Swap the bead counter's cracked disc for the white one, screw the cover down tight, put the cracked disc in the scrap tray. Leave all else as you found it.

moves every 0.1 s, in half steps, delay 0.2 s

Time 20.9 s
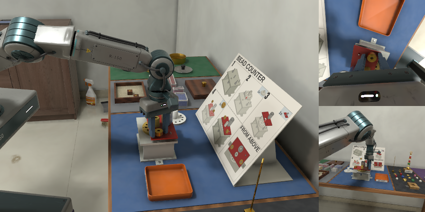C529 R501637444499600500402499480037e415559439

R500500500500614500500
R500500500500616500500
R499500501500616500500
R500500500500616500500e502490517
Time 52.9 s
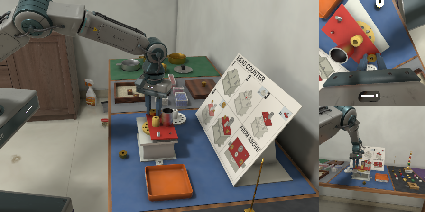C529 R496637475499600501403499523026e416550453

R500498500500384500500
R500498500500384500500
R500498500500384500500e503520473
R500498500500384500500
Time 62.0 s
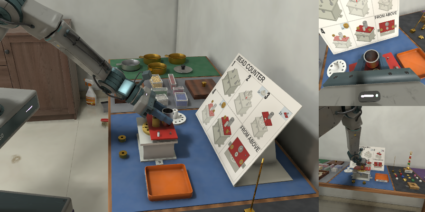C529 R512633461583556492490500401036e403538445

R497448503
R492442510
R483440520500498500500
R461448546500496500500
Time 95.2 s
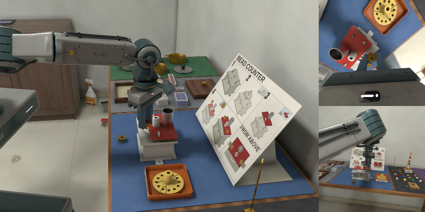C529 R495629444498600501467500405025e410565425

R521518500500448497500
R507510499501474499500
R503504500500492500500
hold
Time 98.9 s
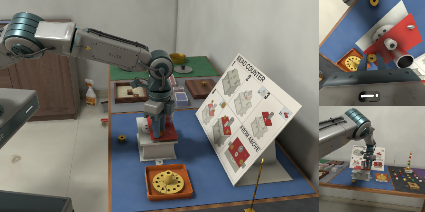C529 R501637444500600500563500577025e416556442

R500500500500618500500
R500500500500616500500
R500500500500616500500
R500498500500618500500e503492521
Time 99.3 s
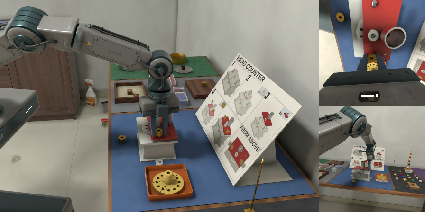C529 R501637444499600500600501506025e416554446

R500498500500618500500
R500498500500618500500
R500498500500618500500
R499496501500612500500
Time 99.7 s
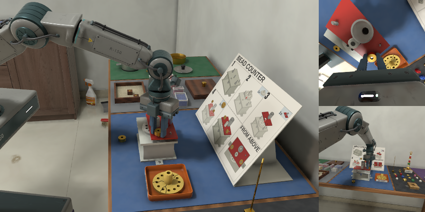C529 R500637444499600500572501431025e417552451

R500496500500590500500
R499498501500564500500
R499498501500548500500e510494544
R499498501500546500500e518496580
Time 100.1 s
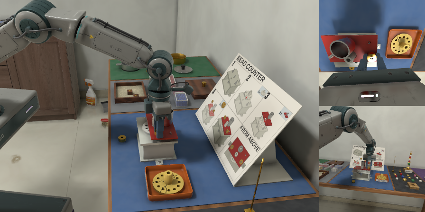C529 R500637444499600500510501401025e418551456

R499498501499544501500e522506596
R500496500500530500500e516510569
hold
hold
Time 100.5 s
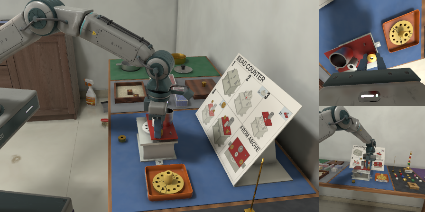C529 R500637444499600501479500402025e421552471

hold
R500496500500500500512
hold
hold
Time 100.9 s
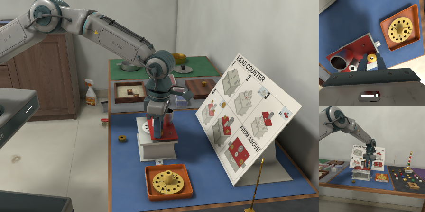C529 R500637444499600501477500403025e422552472

hold
R500502500500478500500
R500502500500436500500
R500500500500400500500
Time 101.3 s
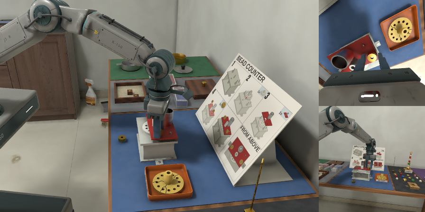C529 R501637444499600501481501402037e422552472

R500500500500384500500
R499500499500382500500
R500500500500382500500
R500500500500382500500
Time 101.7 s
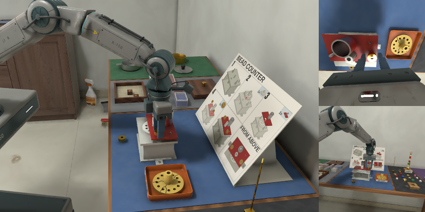C529 R501637444499600500544501410037e421551467

R500500500500384500500
R500500500500384500500
R499500499501382501500
R500500500501382501500e493502466
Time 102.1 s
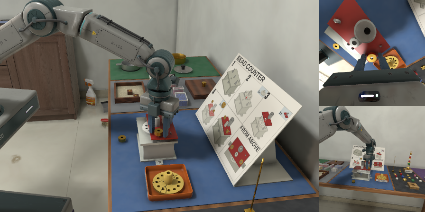C529 R501637444499600500596501471037e419550463

R500500500501382499500
R500500500501384499500
R499500501500384500500
R500500500500382500500
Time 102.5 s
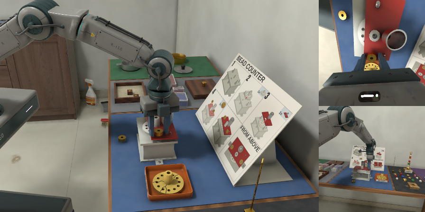C529 R501637444499600501586500551037e418550456

R500500500500382500500
R499500499500382500500
R500502500500384500500
R500502500500384500500
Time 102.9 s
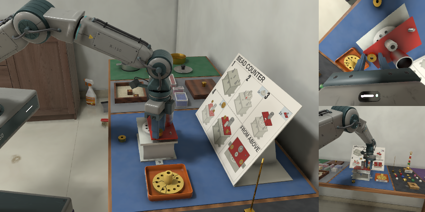C529 R501637444499600500511500599037e417552452

R500500500500382500500
R500500500500382500500e496514471
R500500500500382500500
R500500500500384500500
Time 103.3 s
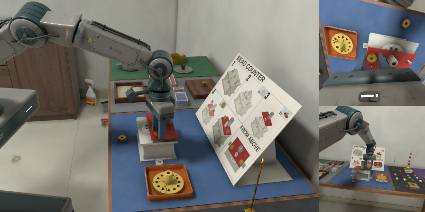C529 R501637444499600501434499575037e416554447

R500498500500382500500
R499500499500382500500
R500502500500382500500
R500500500500384500500
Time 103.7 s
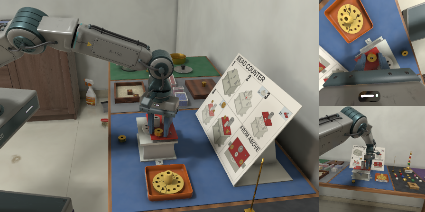C529 R501637444499600501400499503037e416556442

R500500500500382500500
R500502500500382500500e497518476
R500502500500382500500
R500500500500384500500
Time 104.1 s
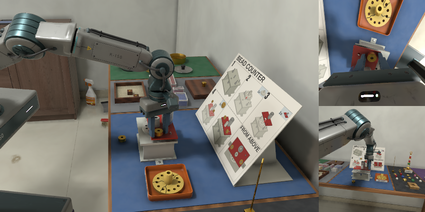C529 R501637444499600500423499436037e415559438

R500500500500384500500
R500498500501404499500e497518479
R500500500500446500500
hold
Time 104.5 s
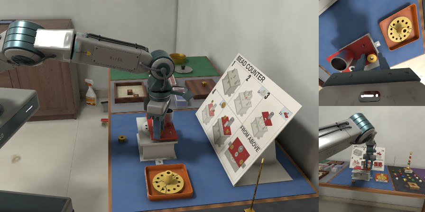C529 R501637444499600500494500400037e415563434

R501500501500498500500
R500500500500500500478
hold
hold
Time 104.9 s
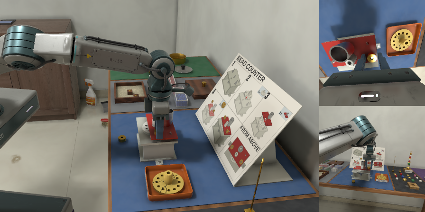C529 R501637444499600500508500400037e415563434

hold
R500500500500522500500
R500500500500564500500
R500500500500600500500e500490508
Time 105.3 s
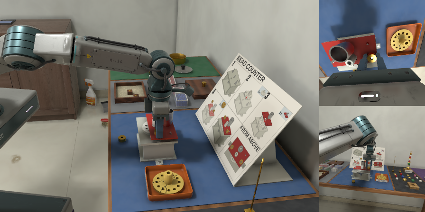C529 R501637444499600500508500400026e415563434

R499500501500616500500
R499500501500618500500
R499500501500618500500
R499500501500618500500
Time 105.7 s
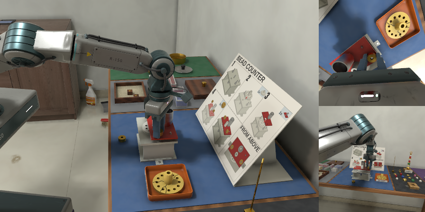C529 R501637444499600500434500424026e415560436

R499500501500618500500
R500500500500616500500
R500500500500616500500
R501500501500618500500e502490517
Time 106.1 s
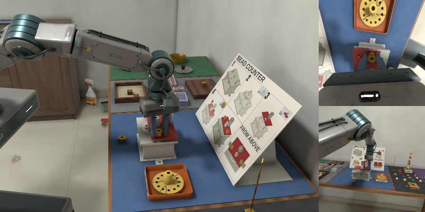C529 R501637444499600500401499487026e416557441

R501500501500618500500
R501500501500618500500
R501500501500618500500
R501500501500618500500
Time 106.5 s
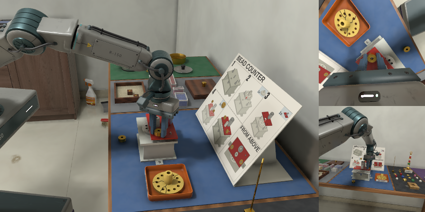C529 R500637444499600501430499571026e416555445

R501500501500618500500
R503500500500616500500
R503500500500616500500
R503500500500618500500e503496521
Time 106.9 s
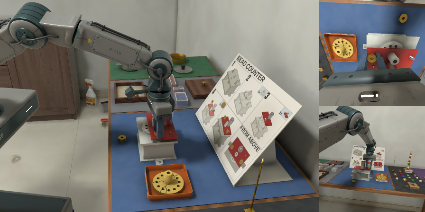C529 R500637444499600501504499600026e417552450

R503500500500618500500
R503500500500618500500
R501500499500618500500
R501500499500618500500
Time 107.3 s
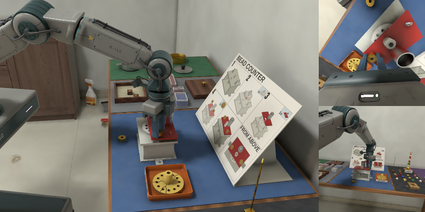C529 R500638444499600501569500572026e418551455

R501500499500618500500
R501500499499618501500
R500500500499616501500
R500500500500616500500e505500520
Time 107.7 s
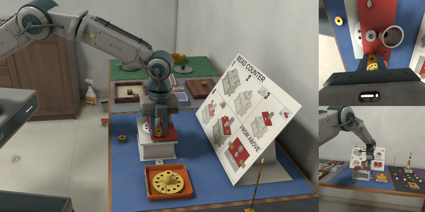C529 R501638444499600501600501498026e419551461

R500500500500618500500
R500500500500618500500
R500500500500618500500
R500500500500618500500
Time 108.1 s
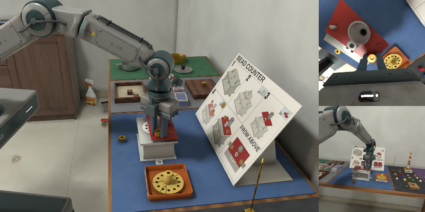C529 R501638444499600501558501419026e420551465

R500500500500618500500
R500500500500596500500
R500500500500552500500
hold
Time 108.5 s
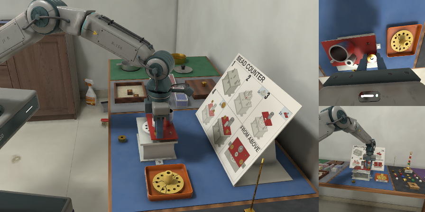C529 R501638444499600500484500401026e421552471

R500500500500502500500
hold
hold
R500500500500500500511
hold
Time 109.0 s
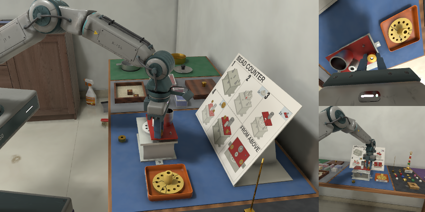C529 R501638444499600500477500403026e421552471

R500500500500494500500
R497500500500458500500
R499500499500416500500
R499500499500390500500
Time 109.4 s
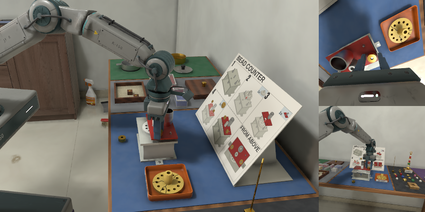C529 R501638444499600500480500402037e421551471

R501500499500384500500
R500500500500382500500
R500500500500382500500
R500500500500382500500
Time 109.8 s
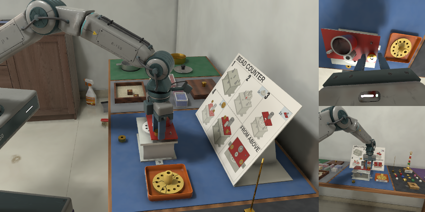C529 R501638444499600500553501415037e420551466

R500498500500382500500
R500498500500382500500
R500500500500384500500
R500500500500384500500
